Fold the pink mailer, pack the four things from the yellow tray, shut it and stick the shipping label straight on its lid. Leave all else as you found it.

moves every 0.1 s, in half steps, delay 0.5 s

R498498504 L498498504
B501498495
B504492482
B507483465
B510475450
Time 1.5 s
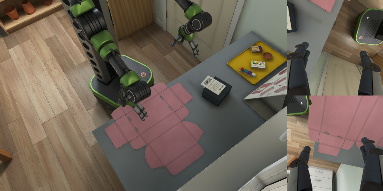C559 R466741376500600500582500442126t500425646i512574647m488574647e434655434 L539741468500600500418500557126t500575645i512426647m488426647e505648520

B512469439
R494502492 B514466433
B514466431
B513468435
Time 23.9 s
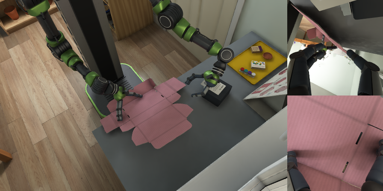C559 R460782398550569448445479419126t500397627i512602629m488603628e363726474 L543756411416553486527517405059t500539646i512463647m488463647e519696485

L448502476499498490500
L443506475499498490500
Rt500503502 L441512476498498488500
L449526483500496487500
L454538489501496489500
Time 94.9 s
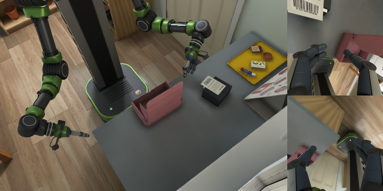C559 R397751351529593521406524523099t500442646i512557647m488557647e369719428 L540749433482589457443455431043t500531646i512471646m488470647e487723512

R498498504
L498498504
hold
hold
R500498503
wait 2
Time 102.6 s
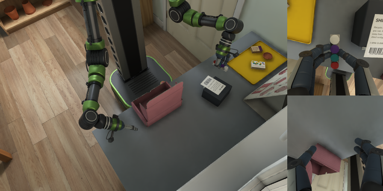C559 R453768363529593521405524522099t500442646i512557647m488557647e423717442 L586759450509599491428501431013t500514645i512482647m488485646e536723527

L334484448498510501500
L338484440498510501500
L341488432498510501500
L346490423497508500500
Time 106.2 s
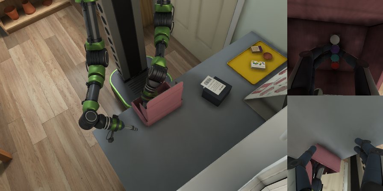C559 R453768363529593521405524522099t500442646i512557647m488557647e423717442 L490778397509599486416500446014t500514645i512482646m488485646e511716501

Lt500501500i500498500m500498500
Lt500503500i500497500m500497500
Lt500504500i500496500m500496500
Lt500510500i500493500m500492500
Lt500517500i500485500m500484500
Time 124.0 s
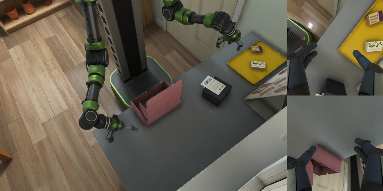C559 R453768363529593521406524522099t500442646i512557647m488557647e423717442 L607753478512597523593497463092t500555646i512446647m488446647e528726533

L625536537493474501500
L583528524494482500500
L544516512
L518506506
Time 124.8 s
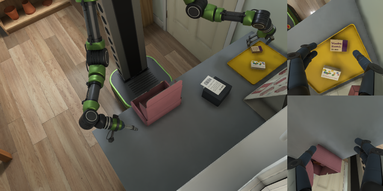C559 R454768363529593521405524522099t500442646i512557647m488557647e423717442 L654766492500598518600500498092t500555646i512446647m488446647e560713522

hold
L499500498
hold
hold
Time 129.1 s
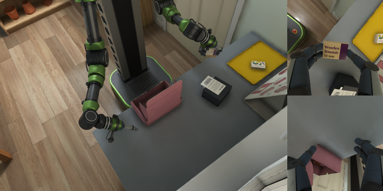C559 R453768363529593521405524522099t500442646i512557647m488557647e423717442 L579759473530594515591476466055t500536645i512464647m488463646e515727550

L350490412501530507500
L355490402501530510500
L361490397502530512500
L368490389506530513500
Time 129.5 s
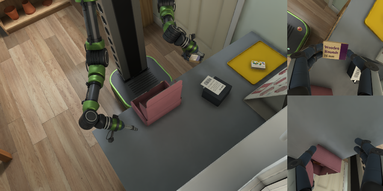C559 R453768363529593521405524522099t500442646i512557647m488557647e423717442 L554757463534593509584474453055t500536645i512464647m488463646e516727551

L374492381507530515500
L385496372510530518500
L396500363511528519500
L412510357514526523500
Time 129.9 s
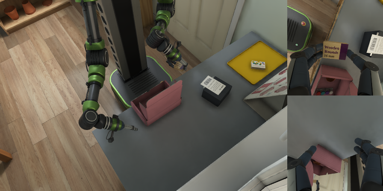C559 R453768363529593521405524522099t500442646i512557647m488557647e423717442 L528755447533594503575476438055t500536645i512464647m488463646e516727540

L428522362515524521500
L454534395513518518500
L476538434507512512500
L493530472504506507500
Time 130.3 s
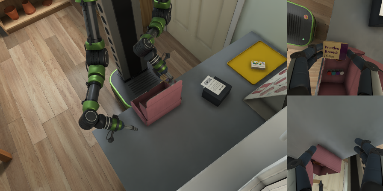C559 R453768363529593521405524522099t500442646i512557647m488557647e423717442 L508755428526597503565485426055t500536645i512464647m488463646e509724522

hold
hold
L500500500
hold
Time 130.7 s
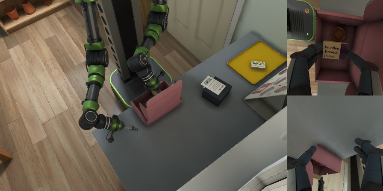C559 R453768363529593521405524522099t500442646i512557647m488557647e423717442 L496759407517598509557498418055t500536645i512464647m488463646e503715501

hold
L501526502
L498554501
L500584503
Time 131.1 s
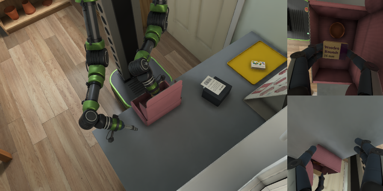C559 R453768363529593521405524522099t500442646i512557647m488557647e423717442 L496762405515598510555500417055t500536645i512464647m488463646e502713497

L500594503
L500578503
L501550502
hold
hold
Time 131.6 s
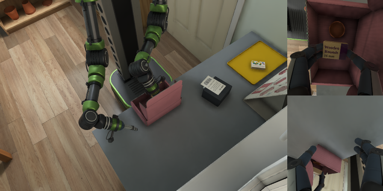C559 R453768363529593521405524522099t500442646i512557647m488557647e423717442 L496765405515598510555500417055t500536645i512464647m488463646e502713497

hold
hold
Lt500493499i500508499m500503500
L500502503t500498500i500503500m500501500
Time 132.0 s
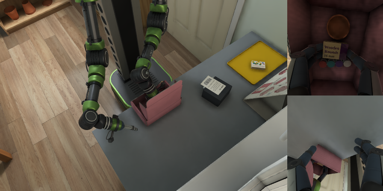C559 R453768363529593521405524522099t500442646i512557647m488557647e423717442 L496778405515598510555500417055t500536645i512464647m488463646e502712496

Lt500501500i500499500m500499500
Lt500502500i500498500m500498500
Lt500503500i500497500m500496500
Lt500504500i500496500m500495500
Lt500512500i500488500m500486501
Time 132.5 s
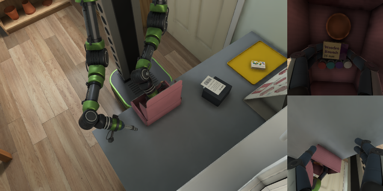C559 R453768363529593521405524522099t500442646i512557647m488557647e423717442 L496779404514598510555500417055t500536645i512464647m488463646e502712496

Lt500519500i500481500m500474500
Lt500520500i500480500m500470499
Lm500470497
Lm500480496
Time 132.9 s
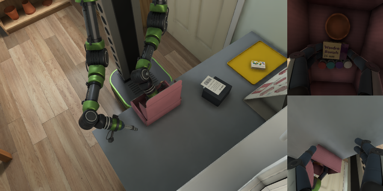C559 R453768363529593521405524522099t500442646i512557647m488557647e423717442 L496779404514598510555500417060t500539646i512462647m488462646e502712496

Lt500503499m500485496
L501498504t500504499m500489496
L501482504t500503499m500500499
L501462504500500500500m500504500
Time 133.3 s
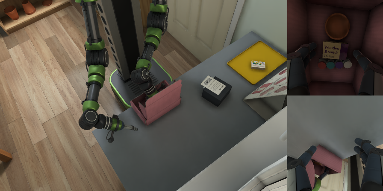C559 R453768363529593521405524522099t500442646i512557647m488557647e423717442 L496779404514598510555500417101t500559646i512442647m488438647e502712496

L504428505496500498500m500505500
L508400509493500495500t500501500m500501500
L517366517486500493500t500495501i500504500m500503501
L529344528481500490500t500501500i500500499m500502500
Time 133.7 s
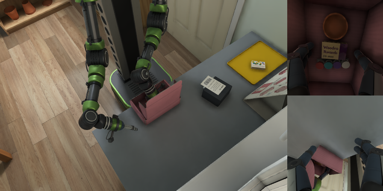C559 R453768363529593521405524522099t500442646i512557647m488557647e423717442 L496779404515598509555500417108t500560646i512439647m488431646e502712496

L546336540477500488500
L565338550473498486500
L588352559472496485500
L606366565470494486500i500499500
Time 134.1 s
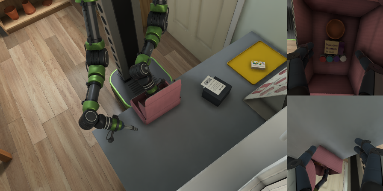C559 R453768363529593521405524522099t500442646i512557647m488557647e423717442 L496770405516598508555498417107t500562646i512439647m488436647e503713498

L627390571471490488500
L644412572474486491500
L658438574478484492500
L665458573483482496500
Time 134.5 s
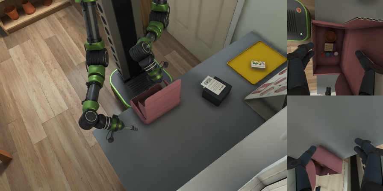C559 R453768363529593521406524522099t500442646i512557647m488557647e423717442 L504743410522597494555482418107t500562646i512439646m488438647e505718506

L668480570487480500500
L671498568490480503500
L672514565492478506500
L670526563496478508500
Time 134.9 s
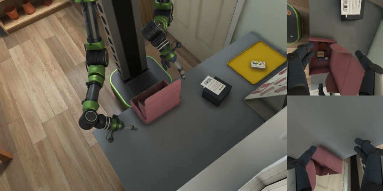C559 R453768363529593521406524522099t500442646i512557647m488557647e423717442 L524725421528594480557467425107t500562646i512438646m488438647e511722517

L669536559498478510500
L668544557497478513500
L667552556499476514500
L666558554500476518500
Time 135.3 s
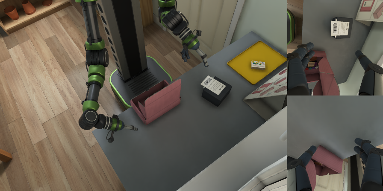C559 R453768363529593521406524522099t500442646i512557647m488557647e423717442 L551722431530592476565462434107t500562646i512438646m488438647e517725527

L666564552501476520500
L665568550501476520500
L662572547501476520500
L659576547501476523500
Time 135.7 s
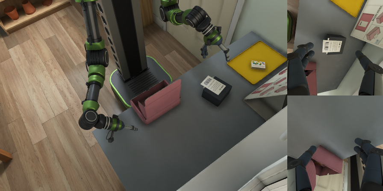C559 R453768363529593521406524522099t500442646i512557647m488557647e423717442 L578728440526594478575466443107t500562646i512438646m488438647e522726531

L658580545499476524500
L656584546499476524500
L658590545499478524500
L654592543499478524500
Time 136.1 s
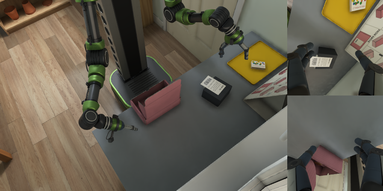C559 R453768363529593521406524522099t500442646i512557647m488557647e423717442 L604739448518597482585475453107t500562646i512438646m488438647e529725529

L626584535500482521500
L591568528499486517500
L551542514
L522520508
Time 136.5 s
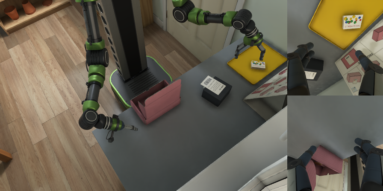C559 R453768363529593521405524522099t500442646i512557647m488557647e423717442 L626750455508598483592486464107t500562646i512438646m488438647e542721524

L507506502500498500500
hold
hold
hold
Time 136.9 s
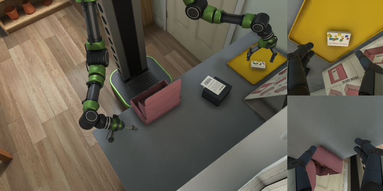C559 R454768363529593521405524522099t500442646i512557647m488557647e423717442 L649765461496599483597499474107t500563646i512438646m488438647e558714520

L498520501t500495500i500506500m500505500
L500540503
L498556504t500495500i500506500m500505500
L500558506t500495500i500506500m500505500
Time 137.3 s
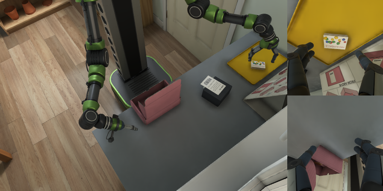C559 R453768363529593521405524522099t500442646i512557647m488557647e423717442 L651767462496598483597500475107t500562646i512438646m488438647e561712519

L500548503t500495500i500506500m500505500
L500536503t500495500i500506500m500505500
Lt500495500i500506500m500505500
L498508501t500495500i500506501m500505500
Lt500495500i500506501m500505500
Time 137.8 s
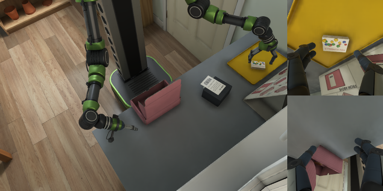C559 R454768363529593521405524522099t500442646i512557647m488557647e423717442 L651770462496598483597500475099t500558646i512443646m488442647e561712519

Lt500495500m500505500
Lt500495500i500505500m500505500
Lt500495500i500505500m500505500
Lt500495500i500505500m500505500
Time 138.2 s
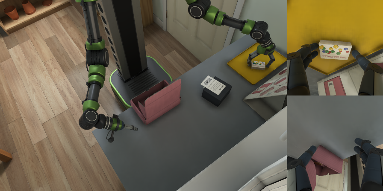C559 R454768363529593521405524522099t500442646i512557647m488557647e423717442 L651779462496598483597500475086t500552646i512451646m488448647e562711519

Lt500501500i500505500m500501500
Lt500501500i500505500
L498498501i500505500
L491486502i500506500
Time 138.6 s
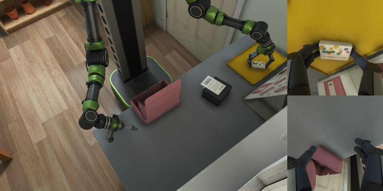C559 R453768363529593521405524522099t500442646i512557647m488557647e423717442 L651779462495599483597500476074t500545646i512453646m488455647e562711519

L476472502500500497500t500499500i500501500
L443456503500502494500t500494500i500502500m500503500
L406446503501504492500t500491499i500505500m500506500
L369446500501506489500t500490499i500507500m500507500
L344452498500506487500
L330460496500508487500t500491500i500509500m500509500
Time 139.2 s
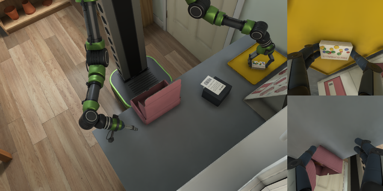C559 R454768363529593521405524522099t500442646i512557647m488557647e423717442 L650778462496599483597500476073t500546646i512457646m488455647e562711519

L325466493500510487500
L325470490501510489500
L324474486499512490500
L324476483499512490500
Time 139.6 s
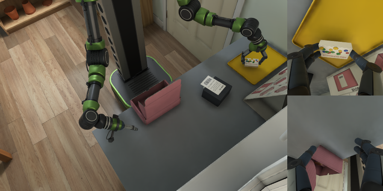C559 R454768363529593521405524522099t500442646i512557647m488557647e423717442 L636770462500599484596495474070t500544645i512456646m488456647e550718524

L326478479498514491500
L328480475499514493500
L327482470498514494500
L328482466498516494500
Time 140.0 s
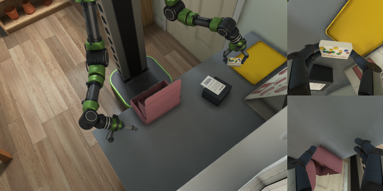C559 R453768363529593521405524522099t500442646i512557647m488557647e423717442 L608765460507598484594488469070t500544646i512457647m488457647e529726534

L327484462499518496500
L331484457499518496500
L331484451499518498500
L332484445497520500500
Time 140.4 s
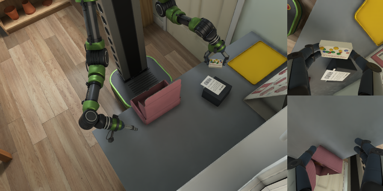C559 R453768363529593521405524522099t500442646i512557647m488557647e423717442 L580761457512598483591483462070t500544646i512457647m488457647e517727545

L335484440498522501500
L335486434500524503500
L340486428501524504500
L344486419502526506500
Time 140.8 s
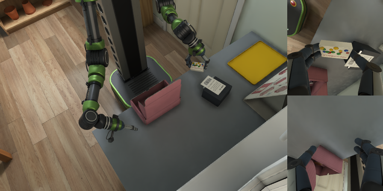C559 R453768363529593521405524522099t500442646i512557647m488557647e423717442 L553758450514597481587479454070t500544646i512457647m488457647e515727552

L346488413502528509500
L352488405505528512500
L359490397506530513500
L371492386507530515500
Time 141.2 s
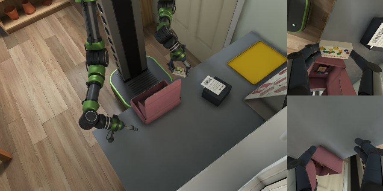C559 R453768363529593521405524522099t500442646i512557647m488557647e423717442 L527756440512597479581478445070t500544646i512457647m488457647e517727547

L382498377508532516500
L396512370511532519500
L415524370511530519500
L445536400511522517500
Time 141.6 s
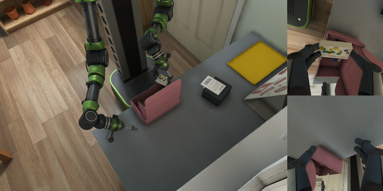C559 R453768363529593521405524522099t500442646i512557647m488557647e423717442 L503754426505598480573483433070t500544646i512457647m488457647e513726531

L471540438507514512500
L491532474
L501518492
hold
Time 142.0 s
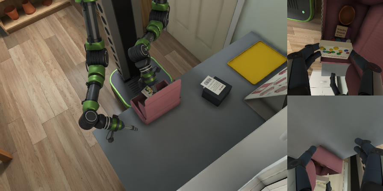C559 R453768363529593521405524522099t500442646i512557647m488557647e423717442 L484755406493599486561493421070t500544646i512457647m488457647e505720511

hold
hold
hold
hold
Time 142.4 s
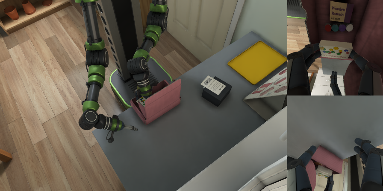C559 R453768363529593521405524522099t500442646i512557647m488557647e423717442 L478761396486599491555500416070t500544646i512457647m488457647e502713498

hold
L501496504
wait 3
L503526500
L503554500
L503584500
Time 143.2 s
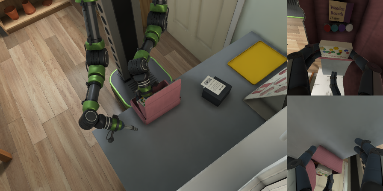C559 R453768363529593521405524522099t500442646i512557647m488557647e423717442 L479762396486599491555500416070t500544646i512457647m488457647e502713498

L501594502
L503578503
L501548502
L501522502
L500508503
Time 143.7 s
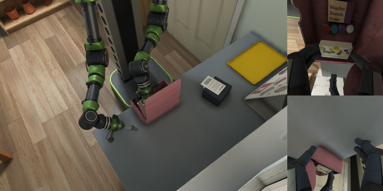C559 R453768363529593521405524522099t500442646i512557647m488557647e423717442 L479767395486599491555500416070t500544646i512457647m488457647e502713498

hold
hold
R514502501502500499500t500504500i500497500m500496500 Lt500493500i500506500m500505500
R527506504t500512500i500489500m500488500 L500498503t500497500i500502500m500502500
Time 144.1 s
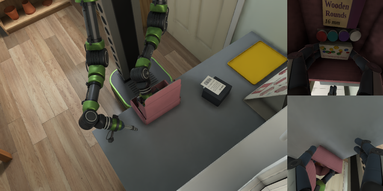C559 R453768363529593521405524522099t500442646i512557647m488557647e423717442 L479778395486599491555500416070t500544646i512457647m488457647e502713498

R539510506503502497500i500489500 L498484507t500501500i500499500m500499500
R545514510503502497500t500511500i500489500m500488500 L496464508500498503500t500502500i500498500m500498500
R546514511503504497500t500512500i500488500m500488500 L495430509501492507500t500503500i500497500m500497500
R548512514t500511500i500488500m500489500 L495396509504482515500t500504500i500496500m500496500
R547510516500502497500t500504500i500497500m500497500 L496364511510464528500t500505500i500495500m500495500
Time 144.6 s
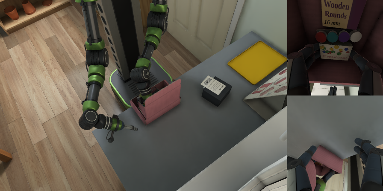C559 R454768363529593522406524522097t500442646i512557647m488556647e423717442 L479779395486599491555500416070t500544646i512457647m488457647e502713497

R545506517t500515497i500489498m500488498 L495342512515444542500
R538504515t500504499i500497499m500497499 L492334509516424557500
R532500513t500514497i500488498m500488498 L493338504517406567500
R526498512t500495501i500502501m500503501 L495348497512392573500
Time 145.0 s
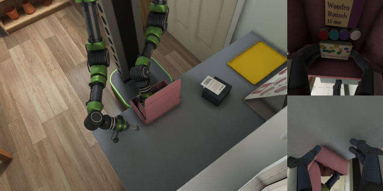C559 R460770364530592523406525524069t500457646i512543647m488542647e425717442 L479774396484598491556501417075t500547646i512455647m488455647e502713499

R522498510 L502360490508384574500
R519500513i500505501 L508374485502378574500
R516500513 L515388480495374572500
R516500513 L520400478488372570500
